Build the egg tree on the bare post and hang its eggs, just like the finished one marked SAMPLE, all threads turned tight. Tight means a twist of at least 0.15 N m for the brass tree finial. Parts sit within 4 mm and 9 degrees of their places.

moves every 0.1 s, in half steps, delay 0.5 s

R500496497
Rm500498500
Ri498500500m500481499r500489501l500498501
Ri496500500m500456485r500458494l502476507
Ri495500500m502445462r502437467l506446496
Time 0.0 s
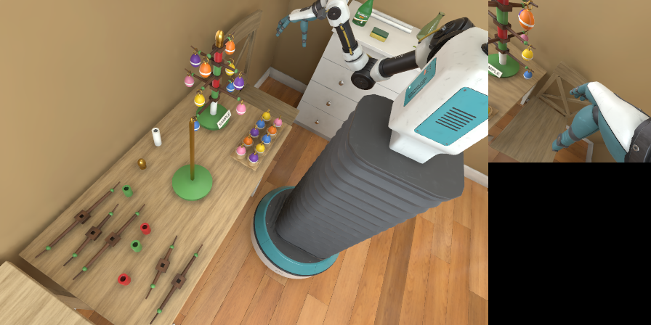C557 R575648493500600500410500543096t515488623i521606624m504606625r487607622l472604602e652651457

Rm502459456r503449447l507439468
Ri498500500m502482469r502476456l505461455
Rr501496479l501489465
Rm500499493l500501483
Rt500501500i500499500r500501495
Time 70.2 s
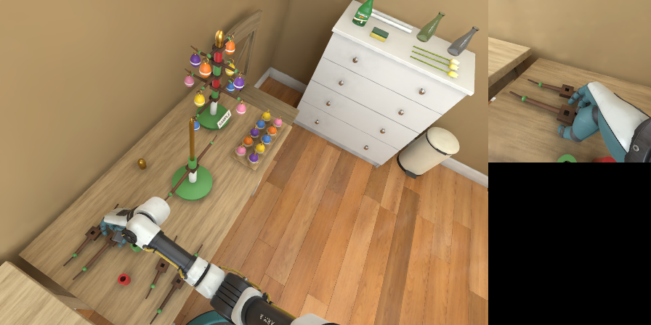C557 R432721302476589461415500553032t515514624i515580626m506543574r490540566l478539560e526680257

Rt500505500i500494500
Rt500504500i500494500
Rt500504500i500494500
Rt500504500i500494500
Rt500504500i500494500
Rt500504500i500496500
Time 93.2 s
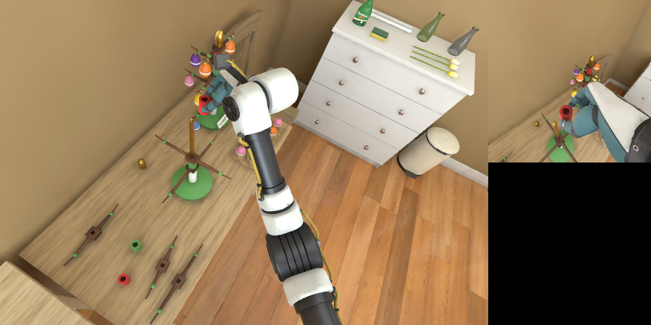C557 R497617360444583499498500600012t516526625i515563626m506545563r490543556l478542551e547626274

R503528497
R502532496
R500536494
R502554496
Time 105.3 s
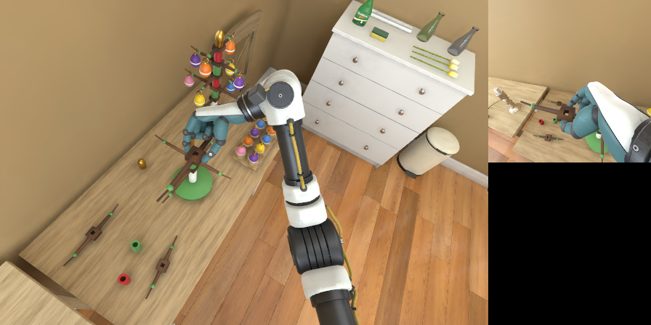C557 R496618324469575441412501547017t515524624i515568625m506545562r490542556l478541551e557622277

R502496493
hold
R503496495
hold
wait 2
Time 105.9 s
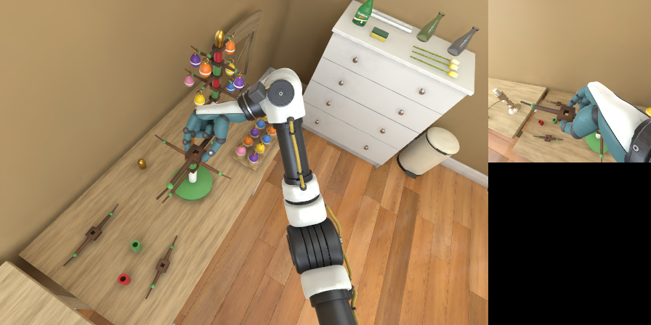C557 R496618324469574441412501548017t515524624i515568625m506545562r490542556l478541551e557622277

B502497500
B508488500
B517476500
B525465501
B530457501
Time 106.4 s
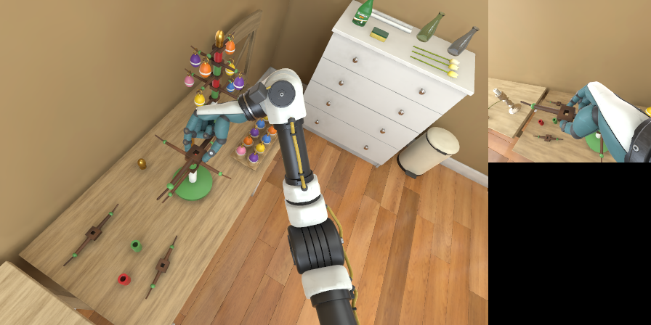C557 R496617324469574441412501548017t515524624i515568625m506545562r490542556l478541551e558622277

B533453501
B533452501
B530456501
B525463501
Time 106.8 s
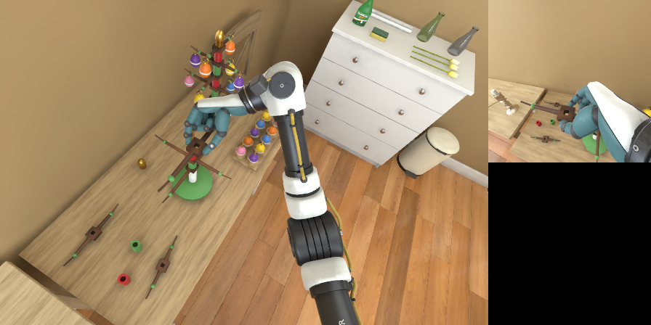C557 R496616331468575442412500548017t515524624i515568625m506545562r490542556l478541551e557622283

B519474500
B510486500
hold
hold
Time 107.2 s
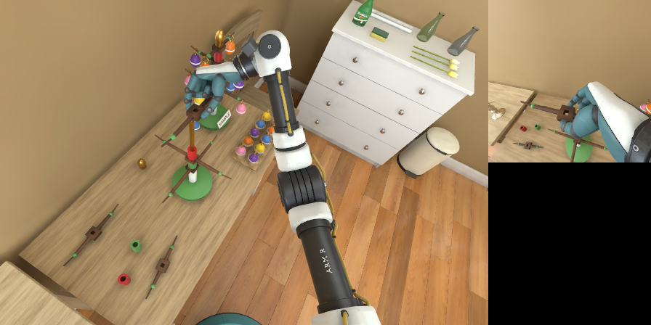C557 R492618361469574440412501547017t515524624i515568625m506545562r490542556l478541551e554622312

hold
hold
hold
hold
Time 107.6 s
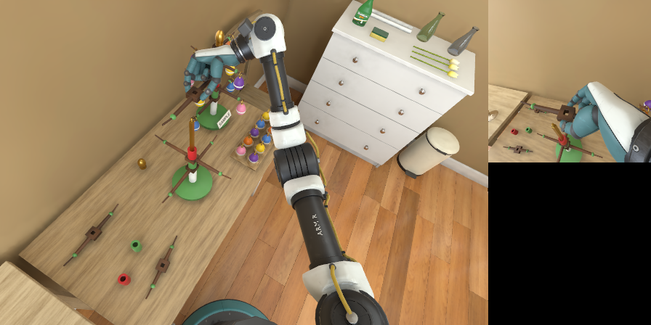C557 R490618369469574441412501547017t515524624i515568625m506545562r490542556l478541551e554622322

Rt500512498r500501500
hold
hold
hold
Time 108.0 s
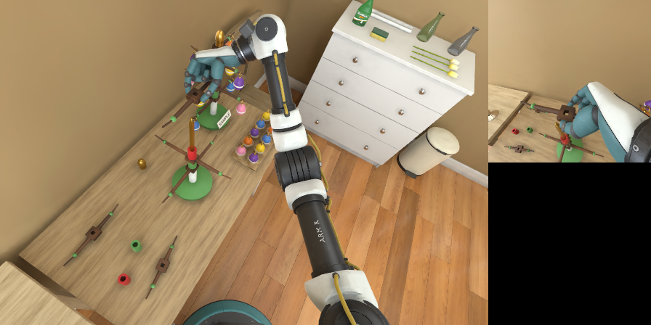C557 R491617368469575441412501548017t515524624i515568625m506545562r490542556l478541551e553622321

hold
R502504496
R503512495
R505516493
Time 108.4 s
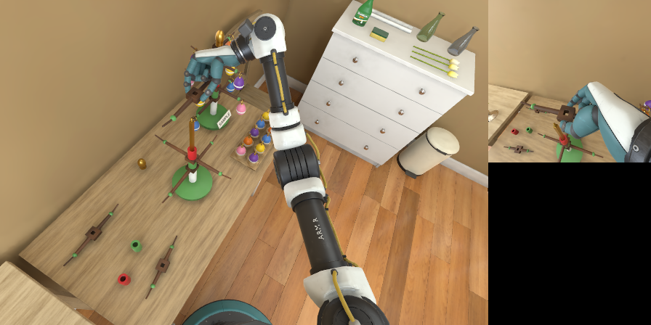C557 R491617368469574441412501547018t515524625i515568625m506545562r490543556l478541551e553622321

R506514495
R503506495
R502500496
hold
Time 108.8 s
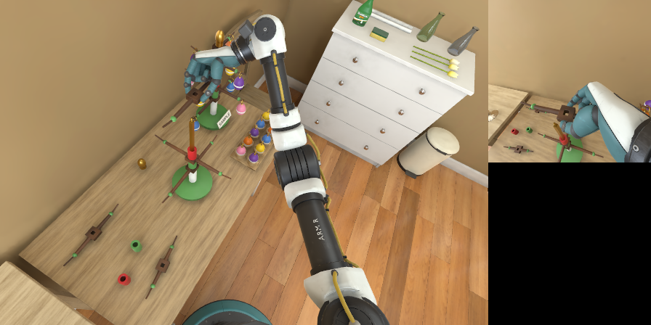C557 R491618368469574441412501547018t514524625i515568625m506545562r490543556l478541551e553622321

hold
hold
hold
hold
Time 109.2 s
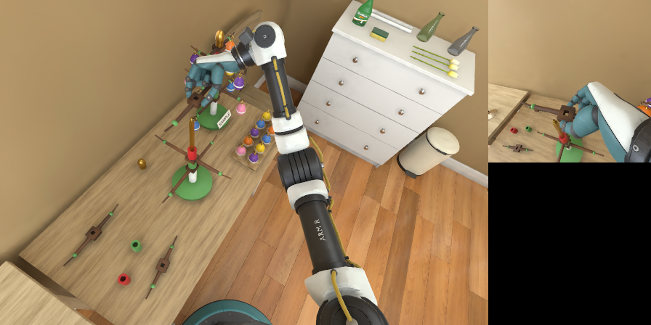C557 R491621368469574441412501547018t514524625i515568625m506545562r490543556l478541551e556624321

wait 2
R500498484
R497500473
R495500459500502500500
R494500451
R497508460500502500500
R497514476
R499518490
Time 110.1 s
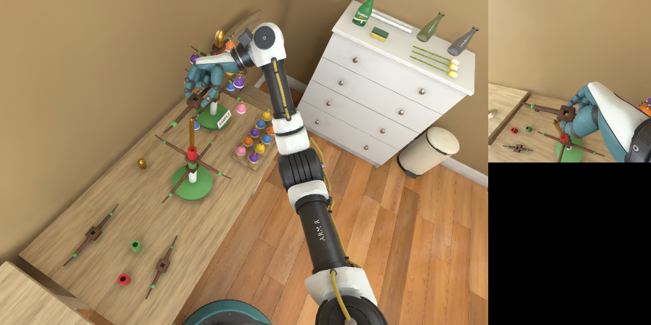C557 R491622367469574441412501547018t514524625i515568625m506545562r490543556l478541551e557625321

R499520496
R500524497
R502526496
R503532497
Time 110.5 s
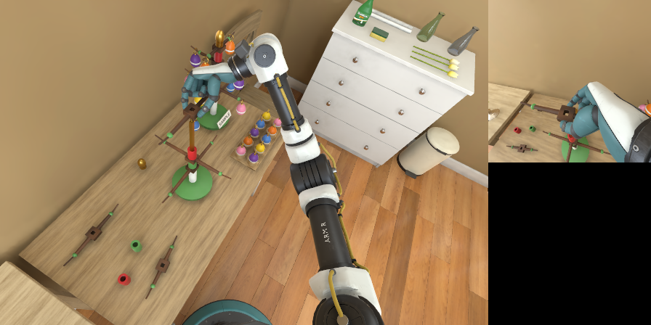C557 R490624359468575441413501549018t514524625i515568625m506545562r490543556l478541551e567629320

R503542497
R500564497
R500582497
R500594497
